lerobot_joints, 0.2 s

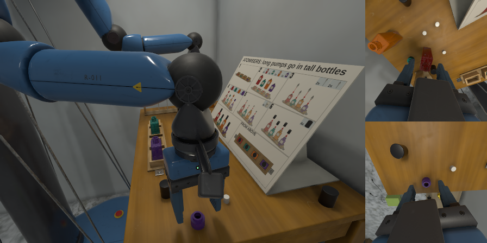R joints 22 -2 88 0 -86 -119, 394 -339 46, 0 0 -100, 99 12 0, 61. L joints 3 17 75 0 -92 -43, 537 240 105, 0 0 -100, -64 -77 0, 58. Torso joints 783. Base. Camera 342 -562 315, 14 91 -40, 98 -18 -5
{"right_j1.pos": 21.6, "right_j2.pos": -2.2, "right_j3.pos": 88.3, "right_j4.pos": 0.1, "right_j5.pos": -85.9, "right_j6.pos": -118.6, "right_grip.pos": 65, "left_j1.pos": 3.0, "left_j2.pos": 16.7, "left_j3.pos": 75.0, "left_j4.pos": -0.1, "left_j5.pos": -91.9, "left_j6.pos": -43.0, "left_grip.pos": 62, "t1.pos": 783.3, "forward.pos": 0.0, "left.pos": 0.0, "turn_left.pos": 0.0}

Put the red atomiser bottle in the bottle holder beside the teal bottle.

{"right_j1.pos": 21.6, "right_j2.pos": -2.3, "right_j3.pos": 88.3, "right_j4.pos": 0.1, "right_j5.pos": -85.9, "right_j6.pos": -118.6, "right_grip.pos": 65, "left_j1.pos": 2.9, "left_j2.pos": 16.9, "left_j3.pos": 71.9, "left_j4.pos": -0.1, "left_j5.pos": -88.7, "left_j6.pos": -42.9, "left_grip.pos": 50, "t1.pos": 783.3, "forward.pos": 0.1, "left.pos": -0.2, "turn_left.pos": 0.0}
